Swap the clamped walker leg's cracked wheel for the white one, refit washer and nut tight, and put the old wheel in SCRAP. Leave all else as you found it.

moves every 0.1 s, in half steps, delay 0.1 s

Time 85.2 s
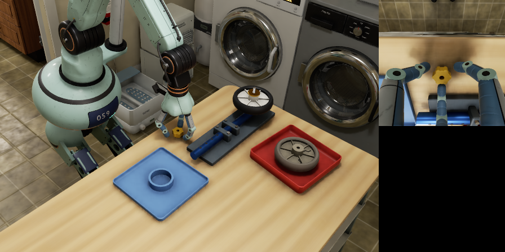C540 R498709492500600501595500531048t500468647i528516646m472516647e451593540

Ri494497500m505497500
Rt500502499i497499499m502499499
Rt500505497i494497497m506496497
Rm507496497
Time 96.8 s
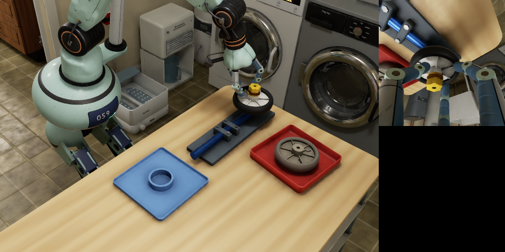C540 R550683515527596502540486591048t500467646i528516647m479521646e459594548

R501500462500486500500m491497501
R491500462500486500500m494493501
R481500470500488500500m498490499
R475500481500488500500m504491499
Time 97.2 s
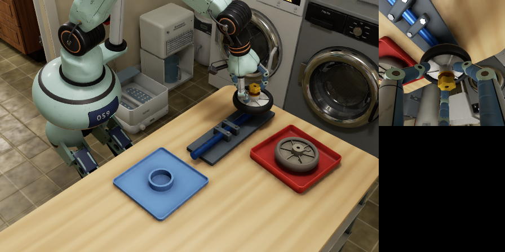C540 R551683508527596506529486595057t500467646i528516647m465527648e461597544

R472500495500486500500m507490498
R472500507500486500500m510492498
R478500519500486500500m513494497
R487500526500484500500m512496498
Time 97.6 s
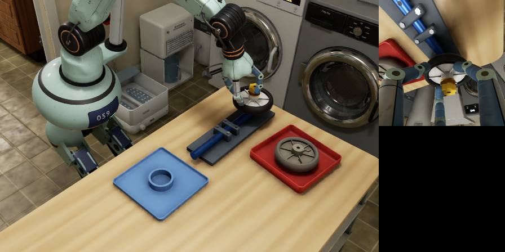C540 R546683506526596508520486597055t500467646i528516647m462514647e459596544

R499502530500484502500m510501499
R511502530500484502500m505506501
R523504521500484502500m501509502
R530506511500484500500m495512504
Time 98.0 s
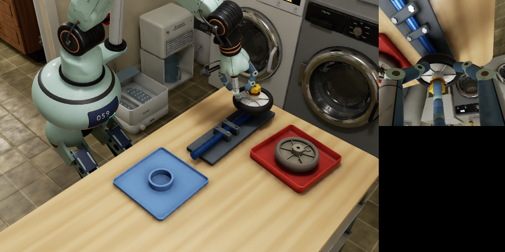C540 R544683511526596511509486599042t500467646i528516647m478504643e458595545

R534506497500484500500m491514504
R536506485500486502500m486511505
R531504473500486500500m484511505
R525502467498488502500m481504505
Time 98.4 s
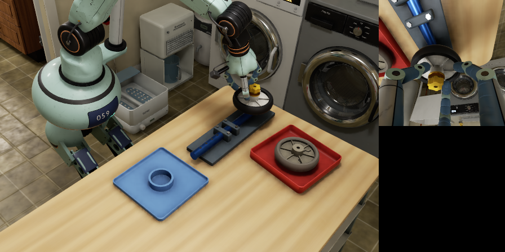C540 R550683512524596514498486599045t500467646i528516647m486523643e463599543

R519498469490492514500m486497503
R516494482483498524500m492493501
R516494518481500529500m497491500
R517496548481502529500m502490499
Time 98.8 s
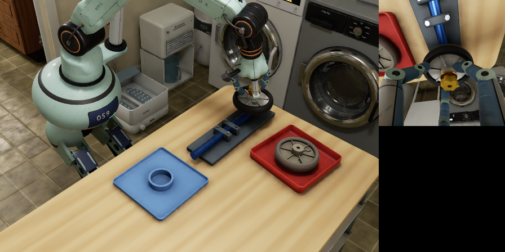C540 R554682506513599509492492599057t500467646i528516647m465527648e471605541

R511498538486502518500m505492499
R504498514m506495499
R500500500
hold
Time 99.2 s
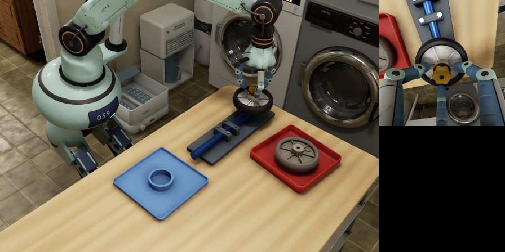C540 R556682512500600500494500600051t500467646i528516647m469517647e476609545

hold
hold
R500500500500506500500t500511501i489494500m511494500
R500500500500510500500t500512500
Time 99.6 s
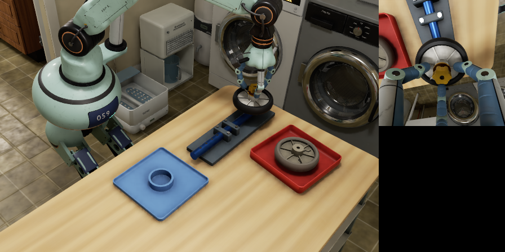C540 R556682512500600500494500600050t500467646i528516647m471517647e476609545

R500500500500508500500t500512500i490494500m511494500
Rt500508497i490494496m510494496
Rt500515493i481489489m519489489
R500500500500504500500i481489489m519489489
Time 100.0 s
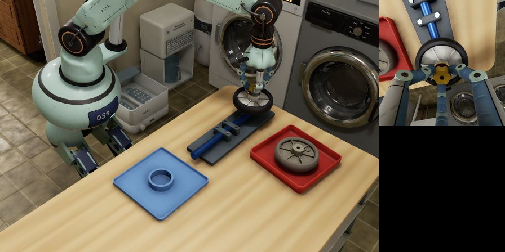C540 R556682512500600500499500600027t500479647i518511647m481511647e476609545

R500500500500524500500t500512494i483491491m516490491
R500498500500544500500t500513494i483490490m516490491
R500498500500552500500i482490490m517489491
R500498500500556500500m517489490
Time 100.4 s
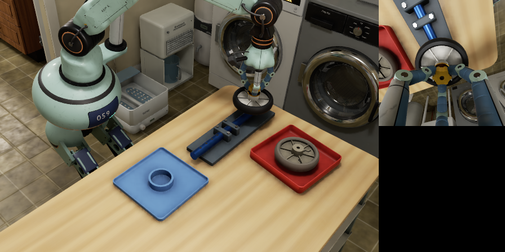C540 R556682512500600500516500599024t500480646i517510646m483511646e476609545

R500498500500554500500t500514494
R500498500500556500500
R500498500500554500500
R500498500500554500500
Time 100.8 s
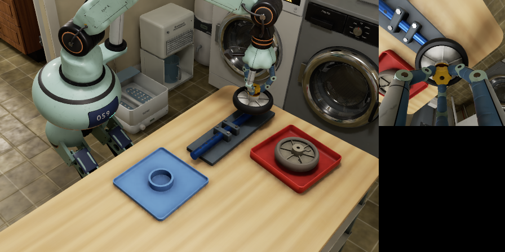C540 R556682512500600500555500584023t500480646i517510646m483510646e476609545

R500498500500554500500
R500498500500554500500t500513494m516489491
R500498500500554500500
R500498500500556500500
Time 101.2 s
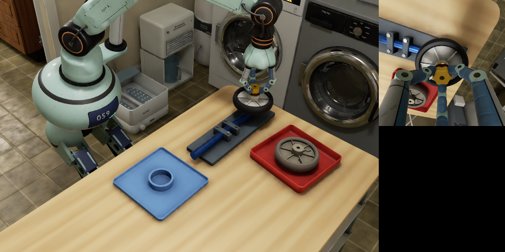C540 R556682512499600500584501555024t500480646i517510646m483510646e476609545

R500498500500556500500i483491491m515489491
R500498500500554498500
R500498500500554498500
R500498500500554500500
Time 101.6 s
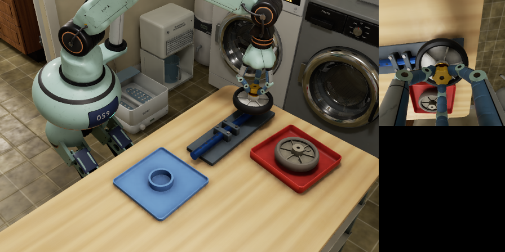C540 R556682512500600500599500516024t500480646i517510646m483510646e476609545

R500498500500554500500i482491490m515488491
R500498500500556500500t500515493i479490489m517486490
R500498500500556500500
R500498500500556500500i478492489m515485490
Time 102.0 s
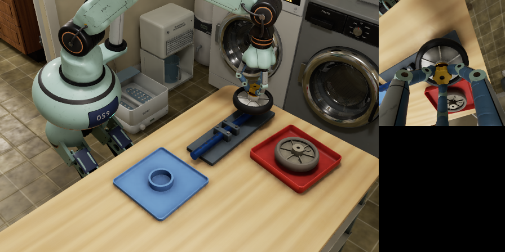C540 R556682512500600500597500475024t500480646i518508646m484512646e476609545

R502498502500556500500i478494489m513484490
R502498502500554500500t500514493m511484491
R502498502500542500500i476498490m508482492
R502500502500492500500i474501489m507479492
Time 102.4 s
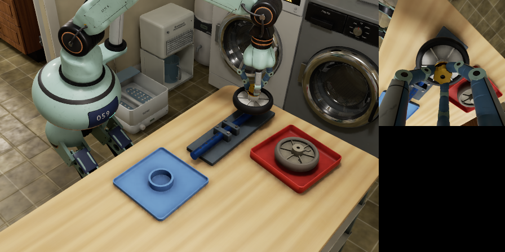C540 R555682512499600500579500439026t500479646i522504646m487515646e476609544

Rt501515493i473503489m505477492
hold
Rt501515493i474502490m507477491
hold
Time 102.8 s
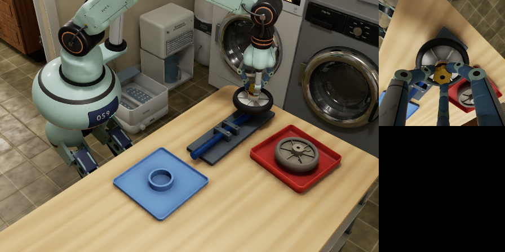C540 R556682512499600500582500443026t500479646i520505646m485514646e477609544

Rt501512495i481499492m509485493
Rt500504498i493500498m503495498
Rt500499500i501501500m499500500
Rt500497500i502502500m497501500
R500500500t500495500i504503500m495502500
Rt500483500i513512500m482506500
Ri513514500m482505500
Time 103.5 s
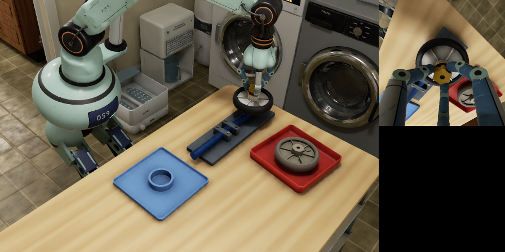C540 R556682512499600500582500442031t500476647i523505646m484516646e476609544

Rt500491500i508510500m487503500
Ri502505500m495500500
Ri499501500
hold
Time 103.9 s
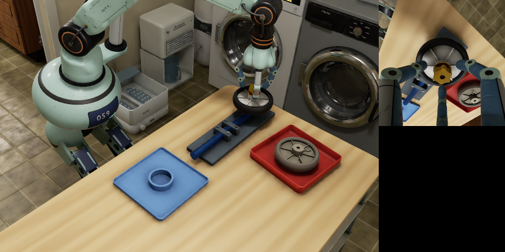C540 R556682512499600500581500442061t500461647i534519647m467520646e476609544

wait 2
R500498500
R500494500
R500488500
R500480500
R498464500500500496500
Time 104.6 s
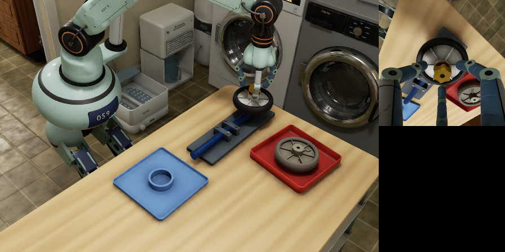C540 R556681512499600500581500442061t500462647i533519647m467519646e476609545

R496450502500500492500
R488448504500500482500
R482452506501500472500
R474450509501500460500
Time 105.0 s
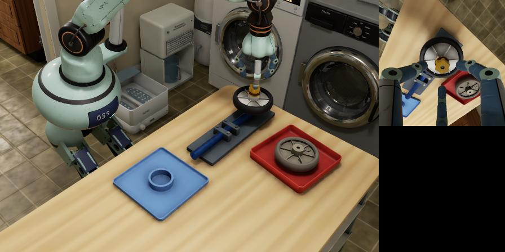C540 R555671513507600500581494442061t500462647i533519647m467519646e471603546

R472448511501500454500
R468448513501500450500
R468452511501500448500
R468454511501500448500
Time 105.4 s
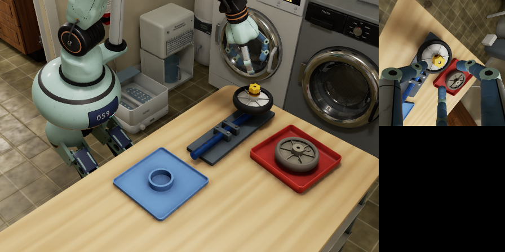C540 R550661515539592500575469442061t500462647i533519647m467519646e449589552

R470458511501500452500
R474468509501500458500
R478478507501500464500
R484490506501500472500
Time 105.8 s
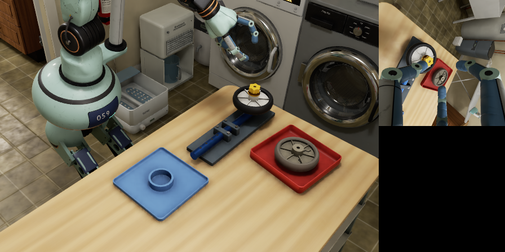C540 R544651518569572501559444442061t500462647i533519647m467519646e431582561

R490498504499500480500
R494502500500500490500
hold
hold
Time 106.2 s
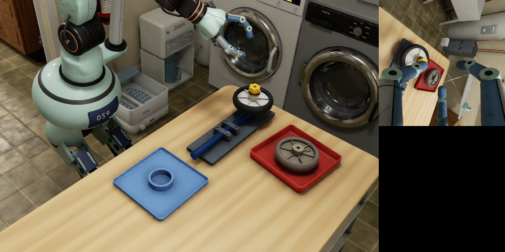C540 R542650518580561501550436442061t500462647i533519647m467519646e426581564

hold
hold
hold
hold
